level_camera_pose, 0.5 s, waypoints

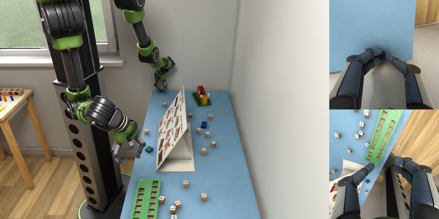R -150 655 731, 1 100 0, -90 1 -43, 43, tips 0 -31 145, 12 30 147, -12 30 147. L -61 933 1788, 0 100 0, -93 0 36, 4, tips 0 10 144, 12 -12 146, -12 -10 146. Base. Camera 1693, -2 53 85, 100 3 0
R463664433501600500410501457043t500500500i500500500m500500500 L485733697500600500407500536004t500500500i500500500m500500500 B500500500

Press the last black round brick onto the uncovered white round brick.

R463664433501600500410501457044i500501500m500501500 L493718692501600499409501541000t500491496i500510496m500508497
